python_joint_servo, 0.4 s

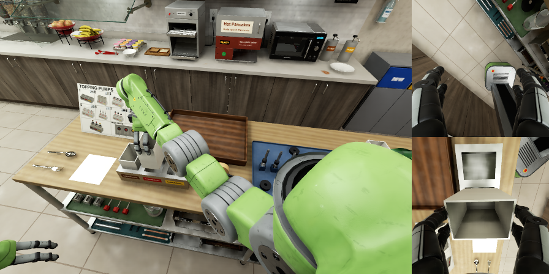R joints -4 46 39 21 130 135 -3, 677 -154 243, -1 0 -100, -73 68 0, 104, tips 18 -60 148, 18 60 148, -18 60 148, -18 -60 148. L joints 17 -20 88 46 62 -150 135, 471 318 188, 0 0 -100, 0 -100 0, 126, tips 18 74 147, 18 -74 147, -18 -74 147, -18 74 147. Torso joints 834. Base. Head -35 45. Camera 103 -45 803, 58 -41 -71, -57 -82 0
right.servo_j([-0.073, 0.811, 0.682, 0.359, 2.261, 2.355, -0.054])
right.gripper.move(0.104)
right.move_thumb(0.018, -0.060, 0.148)
right.move_index(0.018, 0.060, 0.148)
right.move_middle(-0.018, 0.060, 0.148)
right.move_ring(-0.018, -0.060, 0.148)
left.servo_j([0.300, -0.358, 1.538, 0.806, 1.079, -2.620, 2.350])
left.gripper.move(0.126)
left.move_thumb(0.018, 0.074, 0.147)
left.move_index(0.018, -0.074, 0.147)
left.move_middle(-0.018, -0.074, 0.147)
left.move_ring(-0.018, 0.074, 0.147)
torso.move(0.834)
base.move(0.000, 0.000, 0.000)
head.move(-0.611, 0.785)

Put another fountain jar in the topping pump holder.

right.servo_j([-0.068, 0.789, 0.660, 0.391, 2.286, 2.322, -0.029])
right.gripper.move(0.089)
right.move_thumb(0.018, -0.036, 0.149)
right.move_index(0.018, 0.023, 0.148)
right.move_middle(-0.018, 0.022, 0.148)
right.move_ring(-0.018, -0.023, 0.148)
left.servo_j([0.300, -0.356, 1.537, 0.805, 1.079, -2.620, 2.350])
